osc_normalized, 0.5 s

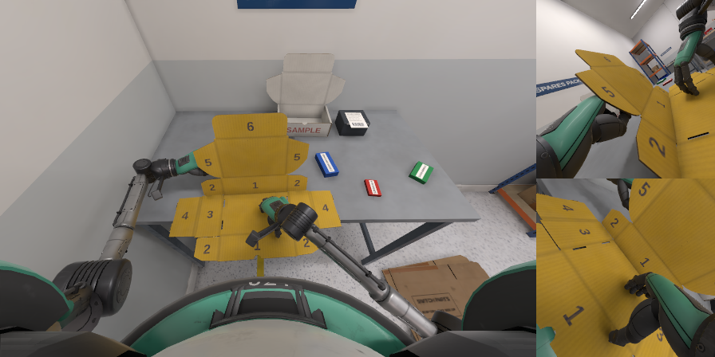R 325 -9 868, -1 -1 -100, 90 44 -1, 82, tips 15 -2 124, 21 96 125, 4 95 126, -13 97 122, -28 97 106. L 495 178 921, 23 -66 -71, -23 67 -70, 0, tips 33 -78 95, 29 -110 121, 5 -40 64, -10 -38 58, -22 -37 55. Base. Head 0 52. Camera 83 -1 1419, 60 0 -80, 0 -100 0

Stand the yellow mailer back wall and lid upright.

[0.000, 0.000, 0.000, 0.000, 0.000, 0.000, -0.85, 0.000, 0.000, 0.000, 0.000, 0.000, 0.000, 0.001, 0.004, -0.007, 0.000, 0.000, 0.000, 0.000, 0.000, 0.000, -0.380, -0.112, -0.064, 0.175, 0.040, -0.245, 1.00, 0.000, 0.000, 0.000, 0.000, 0.000, 0.000, 0.000, 0.000, 0.000, 0.000, 0.000, 0.000, 0.000, 0.000, 0.000, 0.000, 0.000, 0.000, 0.000, 0.000]
